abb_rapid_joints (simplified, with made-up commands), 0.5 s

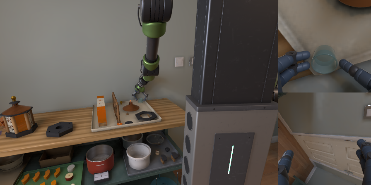R joints 6 -15 138 0 -105 0, 477 -259 247, 84 -8 -54, 53 -5 84, 126, tips 0 -75 146, 12 74 147, -12 74 147. L joints 1 37 40 -41 -63 -89, 708 296 25, 13 -3 -99, 26 97 0, 54, tips 0 36 133, 12 -35 134, -12 -35 134. Torso joints 751. Base. Camera -594 288 487, 96 1 -29, 0 -100 -3
T_ROB_R: MoveAbsJ [5.6,-15.4,138.4,0.1,-105.3,0.1], v10, fine, tool0;
T_ROB_R: g_MoveTo 126.1;
T_ROB_R: Set_thumb [0.0,-74.9,145.6];
T_ROB_R: Set_index [11.5,73.7,146.7];
T_ROB_R: Set_middle [-11.5,73.7,146.7];
T_ROB_L: MoveAbsJ [1.4,36.6,39.7,-41.2,-62.9,-88.7], v10, fine, tool0;
T_ROB_L: g_MoveTo 53.7;
T_ROB_L: Set_thumb [0.0,35.9,133.3];
T_ROB_L: Set_index [11.5,-34.9,134.5];
T_ROB_L: Set_middle [-11.5,-34.9,134.5];
Set_torso [751.3];
Set_base [0.0,0.0,0.0];

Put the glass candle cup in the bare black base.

T_ROB_R: Set_index [11.5,73.6,146.8];
T_ROB_R: Set_middle [-11.5,73.6,146.8];
T_ROB_L: MoveAbsJ [1.5,36.6,39.6,-41.3,-62.7,-88.5], v10, fine, tool0;
T_ROB_L: g_MoveTo 45.2;
T_ROB_L: Set_thumb [0.0,32.0,131.0];
T_ROB_L: Set_index [11.5,-30.6,132.1];
T_ROB_L: Set_middle [-11.5,-30.6,132.1];
